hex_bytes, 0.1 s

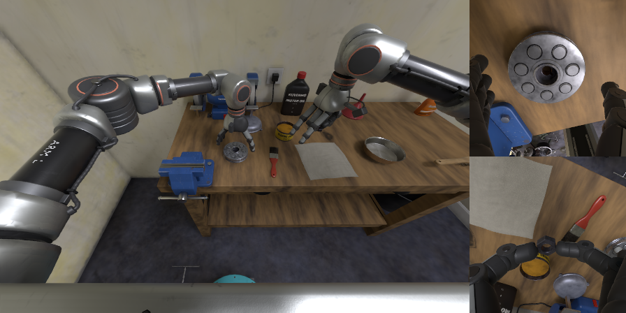R 279 334 414, 0 100 0, -90 0 -43, 18, tips 0 -20 129, 23 90 139, 0 16 130, -23 90 139. L 6 460 477, 0 100 0, 92 0 -40, 126, tips 0 74 145, 23 -73 146, 0 -73 146, -23 -73 146. Base. Head 0 49. Camera 1406, 0 75 66, 100 0 0

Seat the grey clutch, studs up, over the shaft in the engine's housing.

800800800800800800FB580080080080080080080080080080080080080180180E8008008000008007F180180080E80180080E80180080E801800800800800800
